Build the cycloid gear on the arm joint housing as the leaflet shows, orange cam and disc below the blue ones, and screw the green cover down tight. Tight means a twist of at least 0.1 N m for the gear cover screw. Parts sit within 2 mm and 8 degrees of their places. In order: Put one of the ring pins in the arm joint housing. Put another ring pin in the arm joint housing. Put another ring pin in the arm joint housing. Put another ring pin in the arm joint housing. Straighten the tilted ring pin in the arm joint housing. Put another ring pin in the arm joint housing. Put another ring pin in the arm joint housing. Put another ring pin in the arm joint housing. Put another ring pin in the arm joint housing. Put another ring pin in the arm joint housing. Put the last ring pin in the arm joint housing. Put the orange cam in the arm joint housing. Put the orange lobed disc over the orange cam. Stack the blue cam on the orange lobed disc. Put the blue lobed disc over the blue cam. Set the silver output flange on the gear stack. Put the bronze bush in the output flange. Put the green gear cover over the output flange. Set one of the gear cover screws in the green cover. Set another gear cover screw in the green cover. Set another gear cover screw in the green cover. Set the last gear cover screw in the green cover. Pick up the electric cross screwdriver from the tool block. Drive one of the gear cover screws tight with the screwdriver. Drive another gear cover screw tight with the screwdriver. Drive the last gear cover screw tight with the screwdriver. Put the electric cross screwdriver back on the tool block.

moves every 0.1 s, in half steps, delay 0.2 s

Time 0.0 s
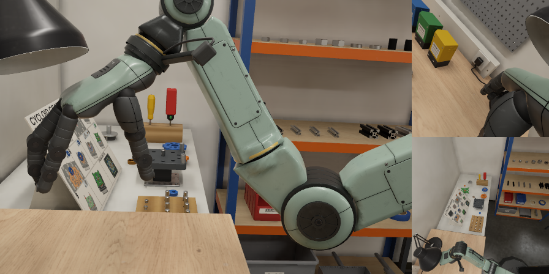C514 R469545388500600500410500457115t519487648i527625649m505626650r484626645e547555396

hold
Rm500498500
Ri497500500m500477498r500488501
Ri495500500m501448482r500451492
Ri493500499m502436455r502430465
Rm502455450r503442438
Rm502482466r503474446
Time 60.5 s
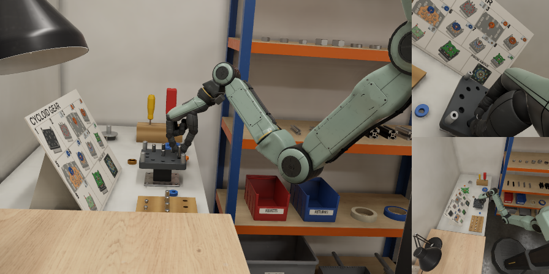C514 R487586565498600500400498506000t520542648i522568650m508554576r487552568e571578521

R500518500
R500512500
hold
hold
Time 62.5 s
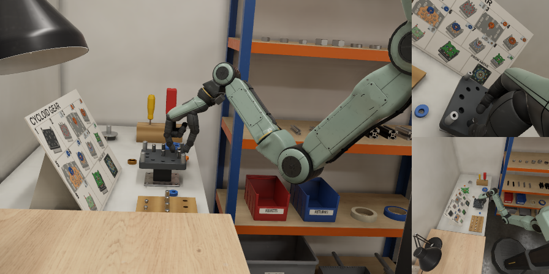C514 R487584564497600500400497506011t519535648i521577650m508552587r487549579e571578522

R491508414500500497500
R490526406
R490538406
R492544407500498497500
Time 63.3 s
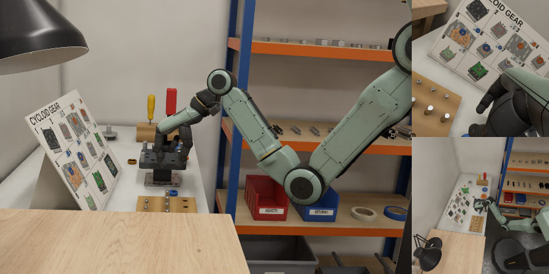C514 R483589530500600501400500505011t519535648i521577650m508552590r487548580e573586503

R500548487
R501542496
R500528500
hold
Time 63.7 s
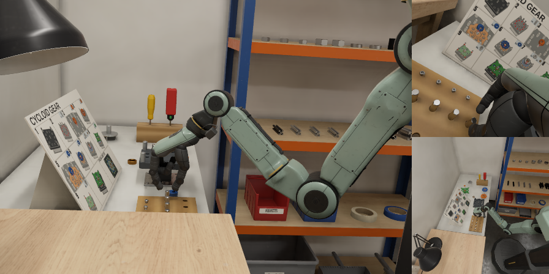C514 R482601521500600500400500505011t519535648i521577650m508552590r487548580e579590496

hold
hold
R500500500
hold
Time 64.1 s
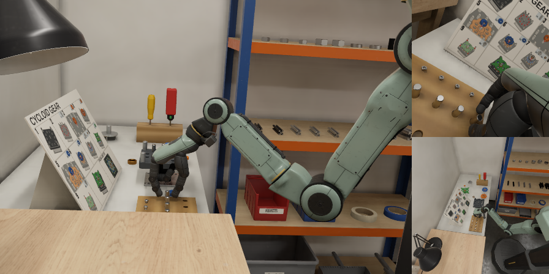C514 R482605521500600500400500505011t519535648i521577650m508552590r487548580e581591496

R500500503
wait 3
Rt500502500i500497500
Rt500504500i500496500
Ri500496500
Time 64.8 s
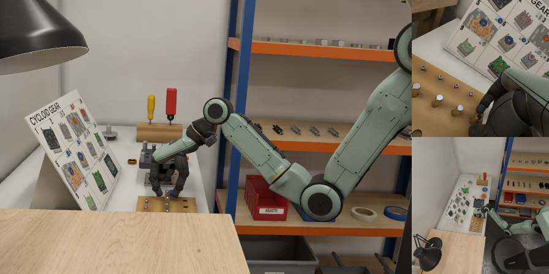C514 R482605521500600500400500505011t519535648i521577650m508552590r487548580e581591496

Rt500503500i501495500
Rt500503500i501495500
Ri501495500
Rt500503500i500495500
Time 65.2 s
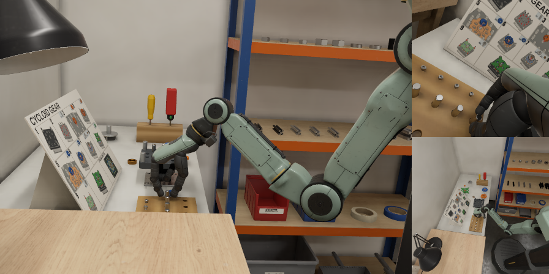C514 R482605521500600500400500505004t520539648i521572650m508552590r487548580e581591496

Rt500499500i500499500
Rt501505499i501495498m500500498r500500499
Rt501510497i502490496m500499496r500500496
Rt501514496i502488495
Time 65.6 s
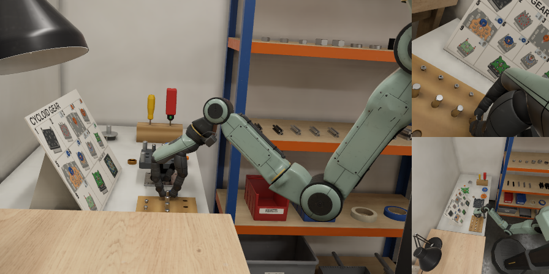C514 R482605521500600500400500505001t520540649i522569651m508552590r487548580e581591496

Rm500500496r500500496
R500492500i502488496m500500496r500500497
R500478500m500500496r500500497
R498462506m500500496r500501497
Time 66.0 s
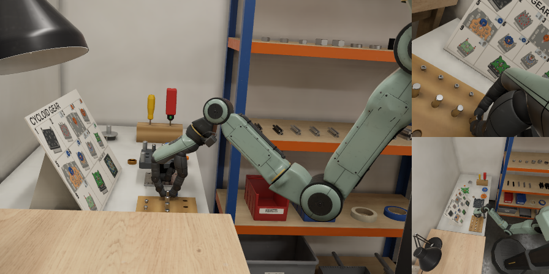C514 R482605521500600500400500505000t519542648i522567649m508552585r487548575e581591496

R495450516m500500496r500501497
R484444536
R473442560t503513496m500501497r500501497
R467448578
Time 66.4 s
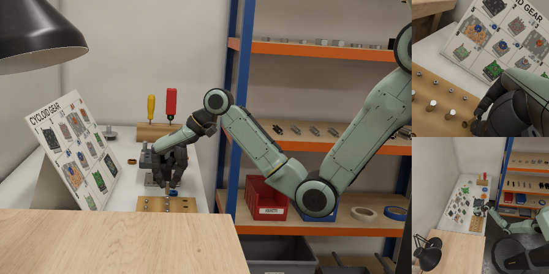C514 R482597523500600500400500505000t519542648i522567650m508552580r487549571e577589498

R465454584
R463458586m500501498r500502499
R462460587
R461464589
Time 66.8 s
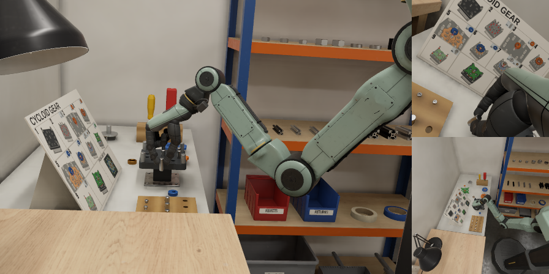C514 R475586539500600500400500505000t519542648i522567650m508553577r487550569e565580509

R461472592
R465490584
R470510571
R479526550
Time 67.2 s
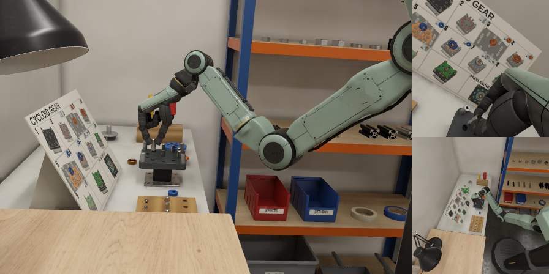C514 R466578559501600499400501505000t519542648i522567650m508554576r487552568e556567522

R487538526
R495534509
R500518503
hold
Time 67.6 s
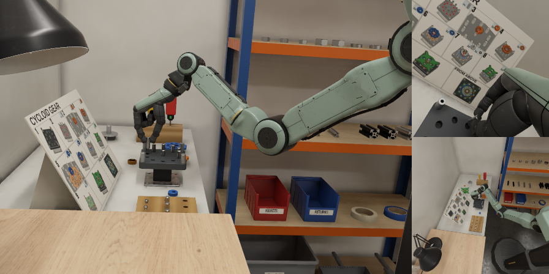C514 R461583570501600499400501505000t519542648i522567650m508554576r487552568e554562528

R501500498
hold
hold
R500502500500500503500
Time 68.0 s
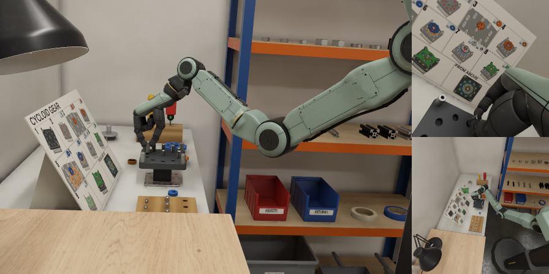C514 R461585571500600500400500505000t519542648i522567650m508554576r487552568e555563527

R500504503t504513496
R500508503499500502500
R500514500499500502500
R500520500
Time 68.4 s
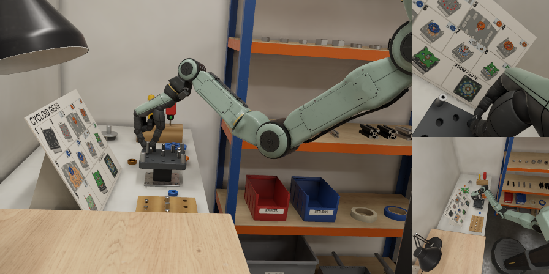C514 R461585571499600500400499505000t519542648i522567650m508554576r487552568e555564527

R500520500
R500512500
hold
hold
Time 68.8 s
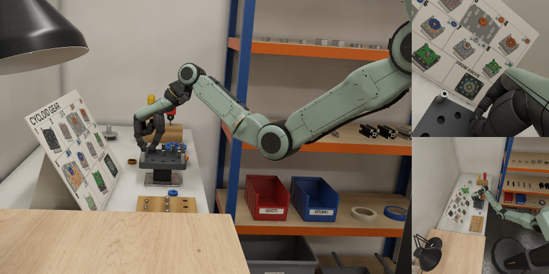C514 R461589571498600499400498505000t520542648i522567650m508554576r487552568e556565526

Rt502509497i501491497
Rt501503499i500497499
Rt500499500i500501500
hold
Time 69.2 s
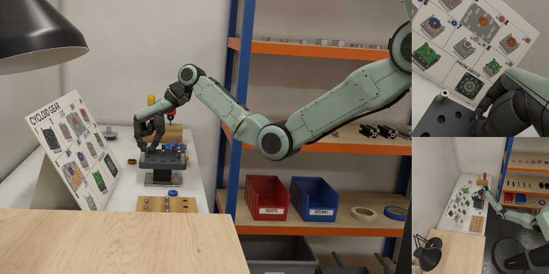C514 R461589571498600500400498505000t520542648i522567650m508554576r487552568e556565526

Ri500501500
R500500500t500499500i500501500
Rt501497500i500503500
Rt500493500i499508500m500499503r500499503
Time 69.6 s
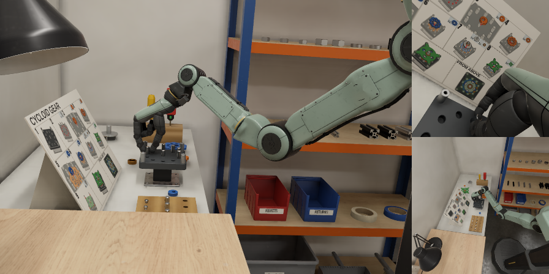C514 R461590571498600499400498505002t520540648i522569650m508554576r487552568e556565526

Rm500499505r500499506
Rt500497500m500499509r500499506
R500496500t500501501i499501500m500499508r500499506
R500478500m500501505r500498505
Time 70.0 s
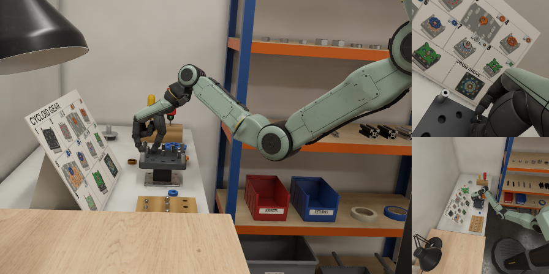C514 R461590571498600499400498505011t520534648i522576650m508553578r487551571e556565526

R501458496m500500503r500498505
R508448481m500500503
R517448460m499500503
R525466433
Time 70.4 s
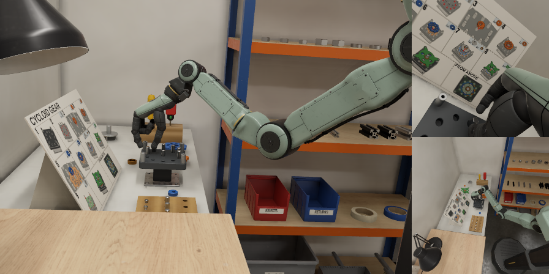C514 R461585570498600500400498505011t520535649i521577650m508553586r487549578e555564527

R534492412500500497500
R537512402m500500501
R538524400
R538532400
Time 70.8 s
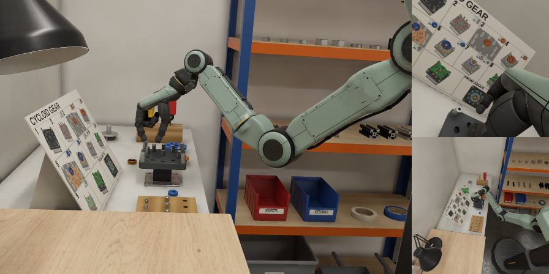C514 R466578557498600500400498506010t520535649i521577650m508553589r487548580e557569520

R537534402
R537536402
R537538404500498497500
R536546409
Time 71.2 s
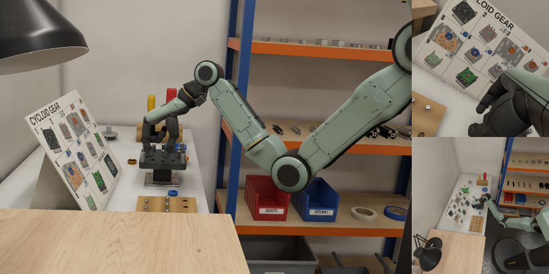C514 R475583535498600500400498506010t520535649i521577650m508552590r487548580e565581507

R531554418498500496500
R520556445
R509554472
R505548491
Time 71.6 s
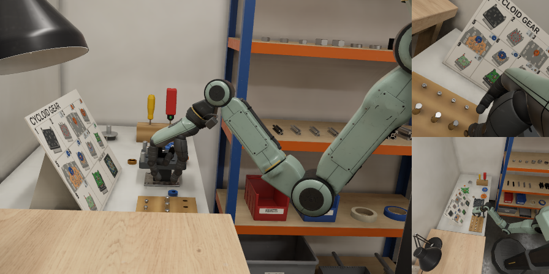C514 R482593515500600500400500505010t520535649i521577650m508552590r487548580e576590495

R501536498
R500520500
R500506500
hold
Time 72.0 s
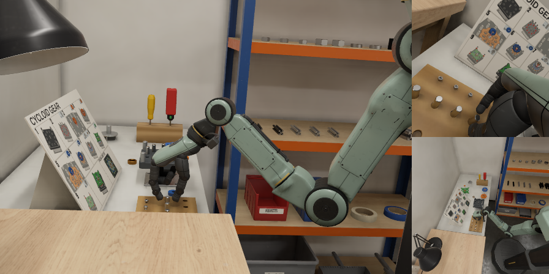C514 R484604511500600500400500505010t520535649i521577650m508552590r487548580e583593492

hold
Rt500503500i500498500
Rt500506500i501495500
R499500502t500506500
Rt499506500i500495500
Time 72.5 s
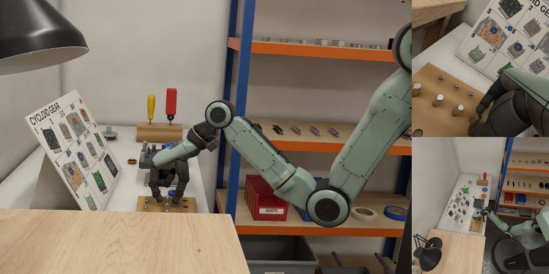C514 R484605511500600500400500505008t520537649i521576650m508552590r487548580e583593492

Rt499506499i500495500
Rt499506499i500495500
Rt501504499i501497499
Rt502508497i502492497m500500497r500500498
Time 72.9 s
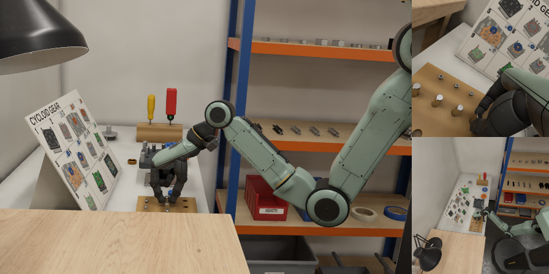C514 R483605511500600500400500505000t519543649i521571651m508552590r487548580e583593492

Rt502513495i502487495m500499496r500500496
Rt502514495i502486495
R500496500m500500496r500500496
R500484500m500500496r500500497
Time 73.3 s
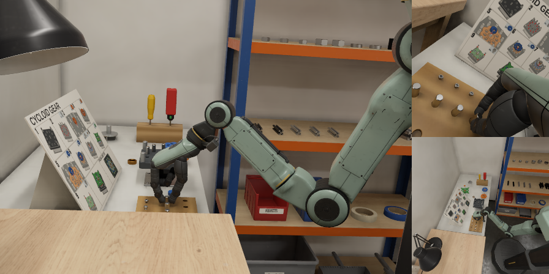C514 R483605511500600500400500505000t519544648i522570650m508552587r487548577e583593492

R500468500m500500496r500500497
R497452508m500500496r500501497
R492440519
R483432540m500500496r500501497
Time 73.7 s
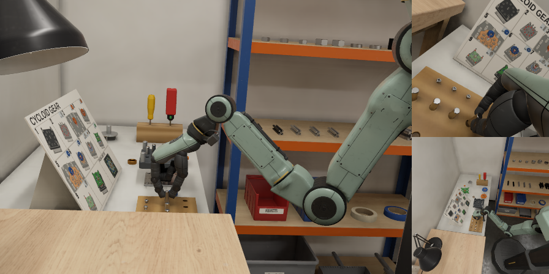C514 R483600511500600500400500505000t519544648i522570650m508552582r487549573e581592492

R473432563
R465442580m500501497r500501497
R464454588
R461462592
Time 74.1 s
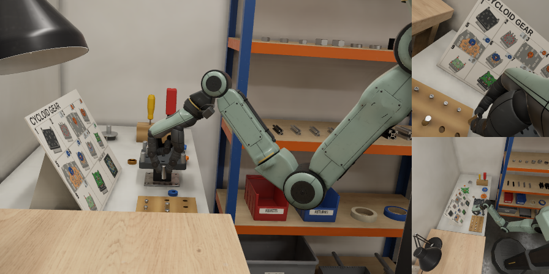C514 R479585522500600500400500505000t519544648i522570650m508552578r487550569e570586499

R460468596m500501499r499501499
R459476598
R460486596
R463506586
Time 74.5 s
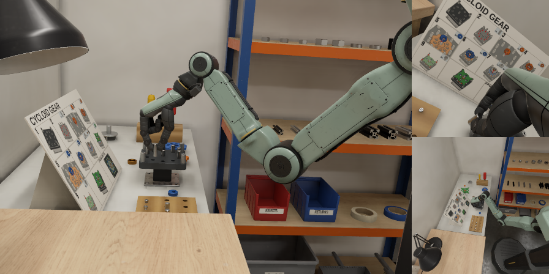C514 R470577543501600499400501505000t519544648i522570650m508554576r486551567e559575512

R470526573
R481540546
R491542521
R496528505
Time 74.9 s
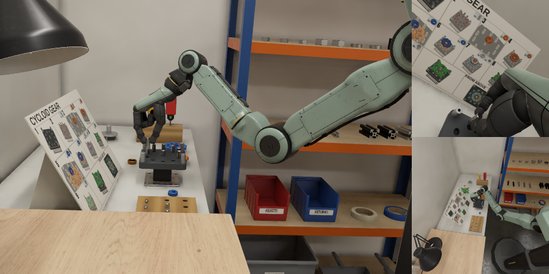C514 R463580561501600499400501505000t519544648i522570650m508554576r486551567e554566523

hold
hold
R501500498502500501500
hold
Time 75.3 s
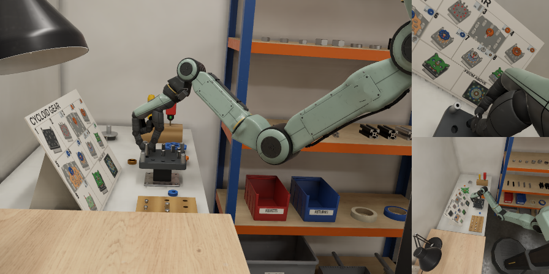C514 R462585563500600500400500505000t519544648i522570650m508554576r486551567e555566523

hold
R503502500502500504500
R506502499503500510500
R507502501501500511500
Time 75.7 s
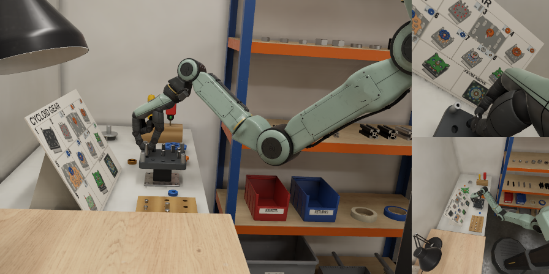C514 R462585562499600501400499505000t519544648i522570650m508554576r486551567e556567523

R507502501501500511500
R503508500
R500514500
R500520500
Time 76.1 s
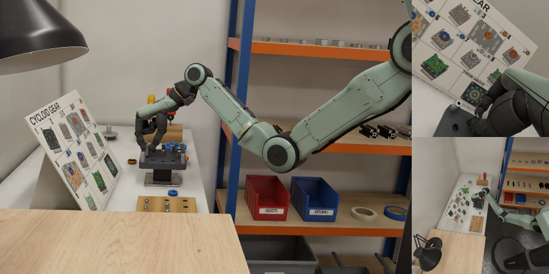C514 R463586563491600502401491505000t519544648i522570650m508554576r486551567e560571521

R500520500t503513496
R500512500
hold
hold
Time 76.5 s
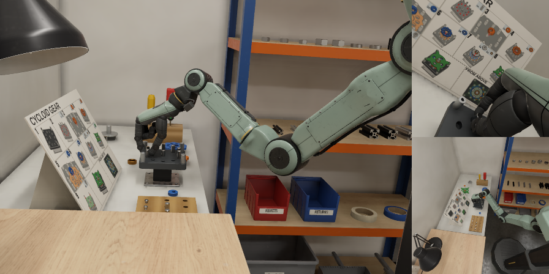C514 R463590563491600502401491505000t519544648i522570650m508554576r486551567e561573520

Rt502507498i501493498
Rt499500500i500499500
R501500498t500499500i500501500
hold
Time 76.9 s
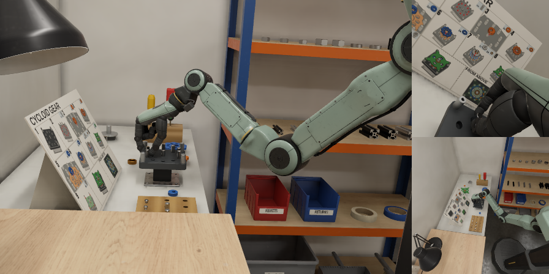C514 R463590563491600502401491505000t519544648i522570650m508554576r486551567e561573520

Rt501499500i500501500
hold
Rt500494500i499505500m500500501r500500501
Rt500493500i499507499m500501504r500498506
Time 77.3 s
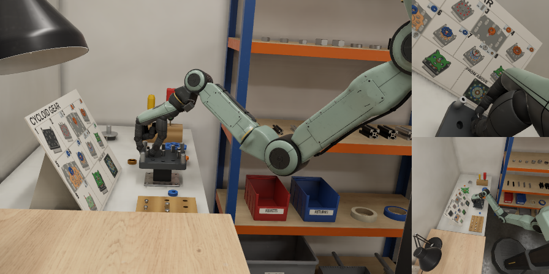C514 R463590562492600502400491505002t519542649i522572650m508554576r486551567e561573520

Ri499505499m500499508r501497508
Ri499501500m500496507r501497508
R500490500m500499507r500499506
R500474500i500499500m500500506r500500504
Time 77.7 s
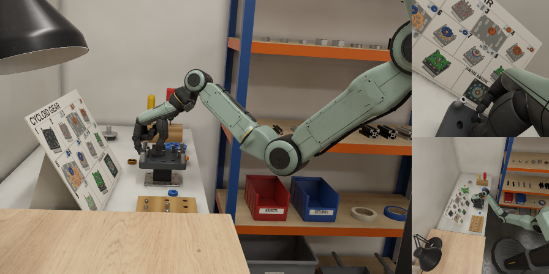C514 R463590562492600502400491505011t519536649i521578650m508553582r486549574e561573520

R502458494
R506446482
R515456461m500500501r500500501
R523476439500500497500
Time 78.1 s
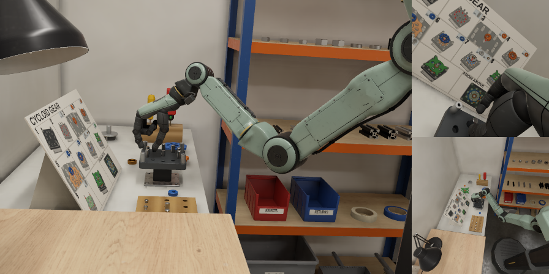C514 R463583561491600502401491505010t519535649i521577650m508552589r487548579e560571521

R526498421499500494500
R528514413499500494500
R531526412498500496500
R531532412497500495500
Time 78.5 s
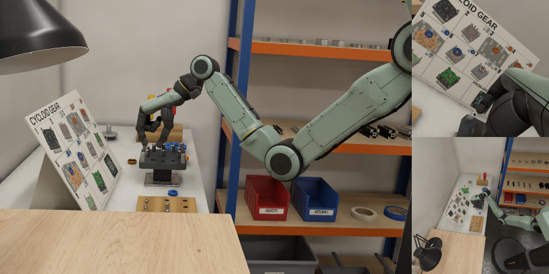C514 R468579547493600502400493505010t519535649i521577650m508552589r487548580e561575515

R531536412498498493500
R530536414499498494500
R530536414498500496500
R530536414497500495500
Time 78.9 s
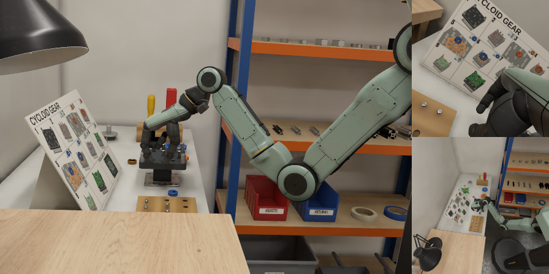C514 R475586528496600502400496505010t519535649i521577650m508552589r487548580e567583504

R530536417
R529538421498500496500
R524540437
R514540463
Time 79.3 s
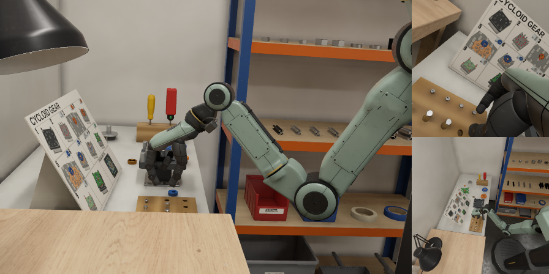C514 R482594509499600500400499505010t519535649i521577650m508552589r487548580e576590493

R505538484
R501536496
R500526500
R499510502500500500500
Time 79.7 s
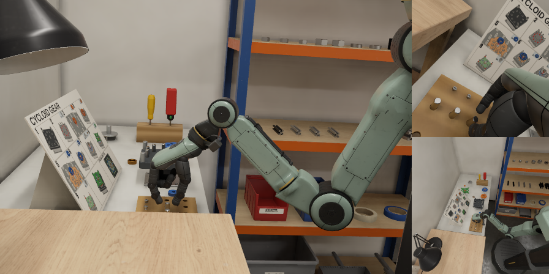C514 R485602501500600500400500506010t519535649i521577650m508552589r487548580e584593488

R502502501
hold
hold
Rt500503500i500498500
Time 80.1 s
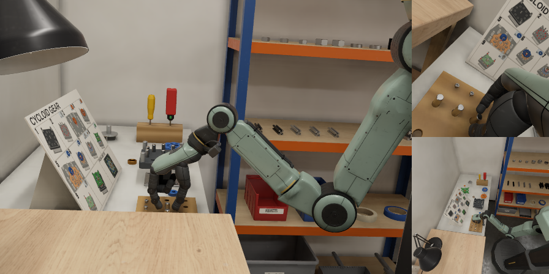C514 R485605501500600500400500505010t519535649i521577650m508552589r487548580e585594488

Rt500505500i500496500
R498500499
Rt500504500i500496500
Rt500504500i500496500
Rt500504500i500496500
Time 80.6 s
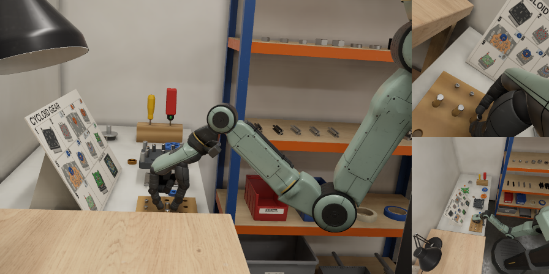C514 R484605501500600500400500505004t519540649i521574650m508552589r487548580e585594488

Rt500504500i501496500
Rt500502499i500498499
Rt501507498i501493498m500500498r500500498
Rt501512496i502488496m500500496r500500496
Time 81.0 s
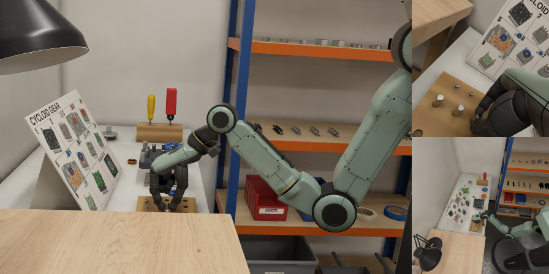C514 R484605501500600500400500505000t519543649i521571650m508552589r487548580e585594488

R502492501t501513496i502487496
R502478501t501514496i502487496m500500496r500500496
R499460504m500500496r500500497
R494446511t502513496m500500496r500500497
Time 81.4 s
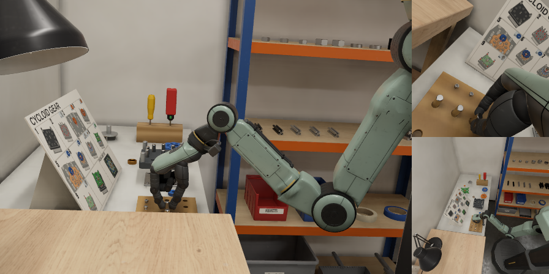C514 R485604501500600500400500505000t519544648i522569650m508552586r487548576e585594488

R491440528m500500496r500501497
R483440550
R477446571m500500496r500501497
R473458586
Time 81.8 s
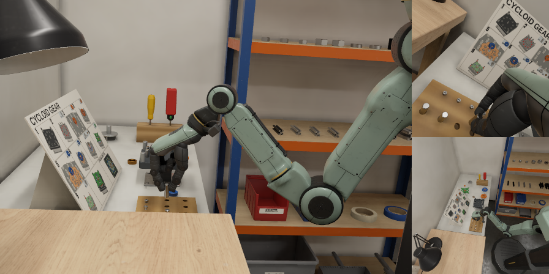C514 R483592506500600500400500506000t519544648i521569650m508553580r487549572e578591491

R471468595m500501497r500501497
R469474598
R471480599
R471484599t503513496r500502499
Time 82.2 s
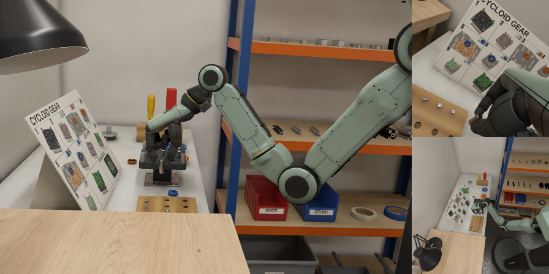C514 R477583525500600500400500505000t519544648i521569650m508553577r487550569e567584501

R469490598
R471498595
R478512577
R486528547
